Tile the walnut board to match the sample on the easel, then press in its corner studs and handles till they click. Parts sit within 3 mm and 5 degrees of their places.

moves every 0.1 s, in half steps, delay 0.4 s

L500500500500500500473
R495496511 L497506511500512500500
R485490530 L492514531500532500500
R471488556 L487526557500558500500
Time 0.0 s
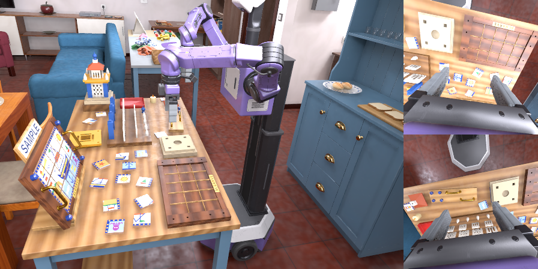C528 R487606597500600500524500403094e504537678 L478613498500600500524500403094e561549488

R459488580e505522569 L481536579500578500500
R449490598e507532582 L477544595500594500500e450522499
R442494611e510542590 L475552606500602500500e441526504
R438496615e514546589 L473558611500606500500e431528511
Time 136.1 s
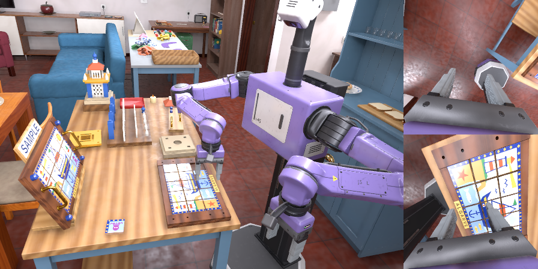C528 R516656465500600499401500490067e486607542 L557640369501600501450499587067e642594380

R453450638503550500500 L379566455497490503500
R451458639501552499500 L395568462497490503500
R451462642501552499500 L423568473497490503500
R453468641501550499500 L450560482
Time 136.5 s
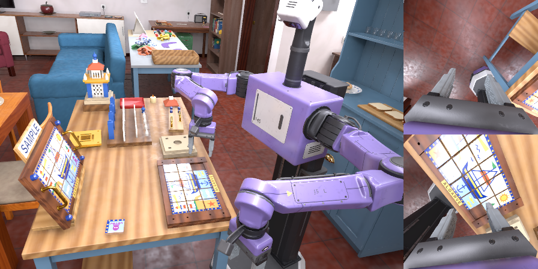C528 R508643486500600499402500519067e484597564 L533649360501600501444500583067e618586375

R457474634503548500500 L476542490
R459480622503544500500 L490520496500498503500
R466490601503538500500
R474498578501530499500
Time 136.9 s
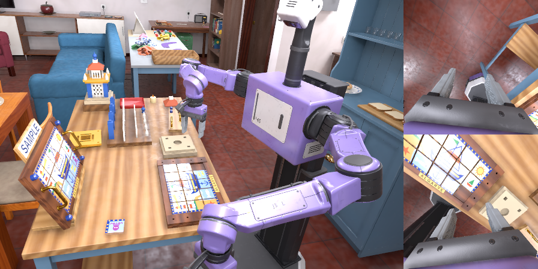C528 R499636511500600499412500548067e493591591 L516661354501600501439500579067e596588378

R484502548503518500500
hold
hold
hold
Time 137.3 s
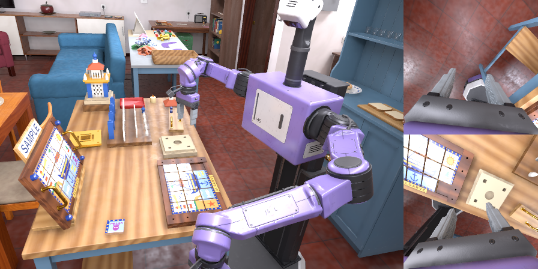C528 R492633531500600499428500569067e509592610 L514665353500600501438500578067e592590379

R500500500500500500500
hold
hold
B500500499
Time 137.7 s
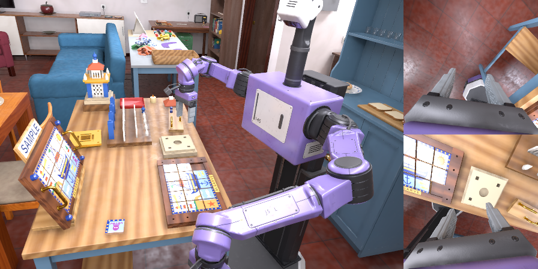C528 R491633535500600500432500573067e514593614 L514665353500600500438500578067e592590379

B500500489
B500500471
L497500503 B500500453
R500502506 B500500443
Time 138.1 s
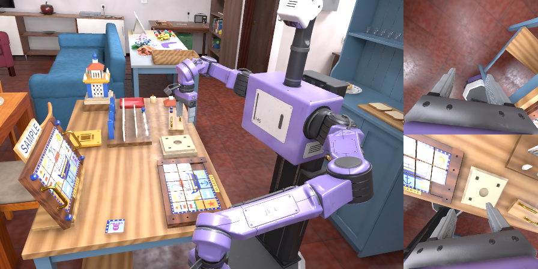C528 R491633535500600500432500573067e514593614 L514665353500600500438500578067e592590379

L496498504 B500500445
B500500456
L503500497 B500500476
R500498494 B501500488
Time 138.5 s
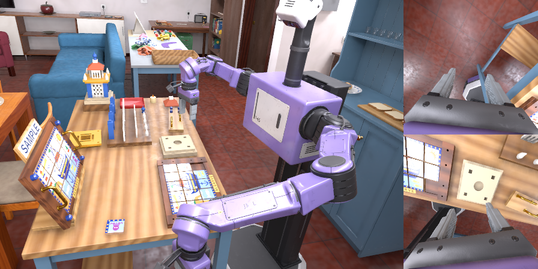C528 R493633545500600500439500579067e521593620 L500665362500600501445499584067e583590380

L504502496 B503500483
R499500499 B505500464
L497500503 B507500447
R499502507 L496496507 B509499436
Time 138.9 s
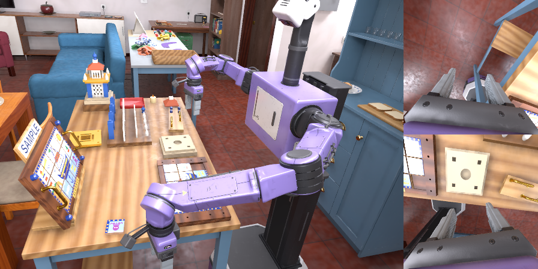C528 R498633557500600500448500585067e537593630 L484665374500600500455500589067e565590383

L497498506 B510499433
R501500501500502500500 L499500501 B509499436
R501498499 B508500446
B506500459
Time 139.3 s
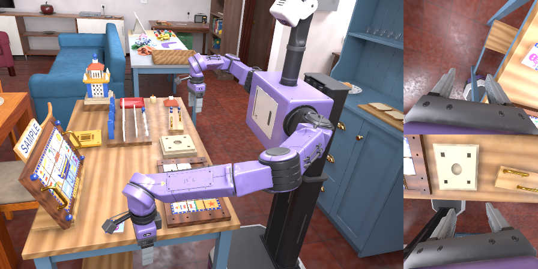C528 R502633567500600500457500590067e545593634 L468665387500600501465499594067e553590386

L503498497 B504500477
R500500497
R499500496500498500500 L503500494
hold
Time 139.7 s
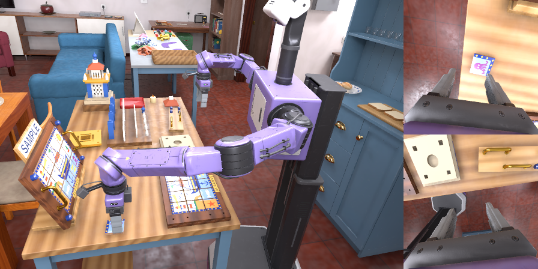C528 R510633583500600500475500597067e566593642 L445665412500600500482500598067e527590397

hold
hold
hold
hold
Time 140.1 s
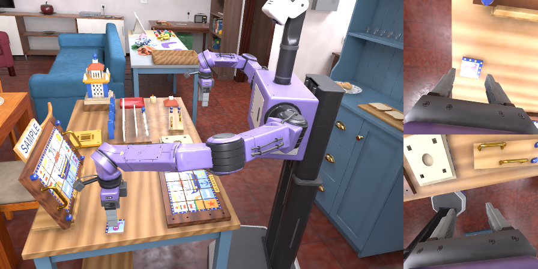C528 R511633585500600500477500597067e570593643 L442665416500600500484500599067e522590399

hold
L497504503
L494510506500502500500
L496524507
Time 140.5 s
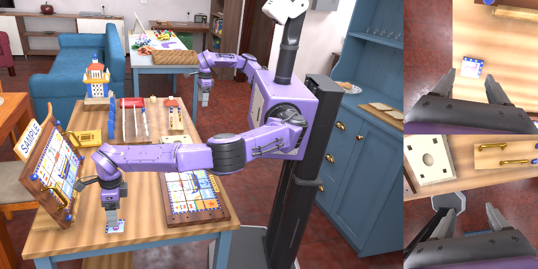C528 R511633585500600500476500597067e570593643 L442665415500600500484500599067e522590399

L497536503
L500542500
L500540500
L500536500
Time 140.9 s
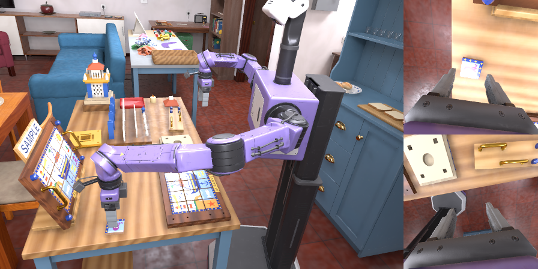C528 R511633585500600500476500597067e570593643 L442666416500600500485500599067e522590400

L500532500
L500522500
hold
hold
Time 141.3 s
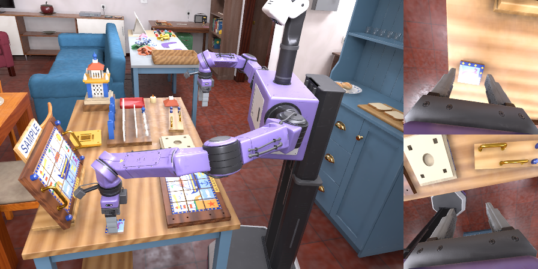C528 R511633585500600500476500597067e570593643 L441673416500600501485499599067e520593401

hold
L501500501500500500460
L500500500500500500460
L500500500500500500460
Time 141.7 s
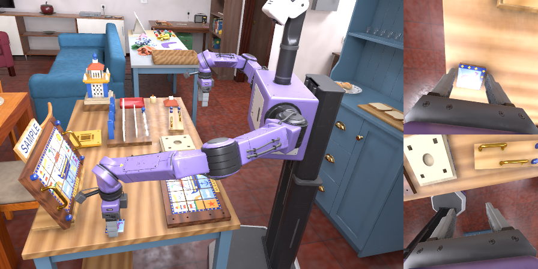C528 R511633585500600500476500597067e570593643 L441677416500600500485500599067e520595402

L500500500500500500490
L500498500500500500490
L500484500500500500490
L503468503500502500500
L519456524500512500500
